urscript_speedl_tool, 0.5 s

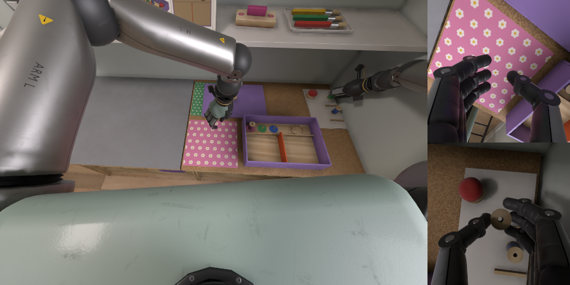R 636 564 561, -6 84 53, 99 -1 12, 22, tips 0 -18 144, 23 15 145, 0 22 147, -23 15 145. L 15 528 364, -12 99 9, 89 7 45, 22, tips 0 21 145, 23 -19 146, 0 -19 146, -23 -19 146. Base. Head -4 64. Camera 651, 0 90 44, 100 0 0

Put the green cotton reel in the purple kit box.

speedl(in_tool([-0.020, -0.018, -0.034, -0.01, -0.01, 0.00]), a=5) # right
rq_move(240) # right
set_thumb([0.000, 0.002, 0.000]) # right
set_index([0.000, 0.000, 0.000]) # right
set_middle([0.000, -0.003, -0.001]) # right
set_ring([0.000, 0.000, 0.000]) # right
speedl(in_tool([0.001, 0.000, 0.001, 0.00, 0.00, 0.00]), a=5) # left
rq_move(211) # left
set_thumb([0.000, 0.000, 0.000]) # left
set_index([0.000, 0.000, 0.000]) # left
set_middle([0.000, 0.000, 0.000]) # left
set_ring([0.000, 0.000, 0.000]) # left
set_base([0.000, 0.000, 0.000])
set_head([0.00, 0.00])
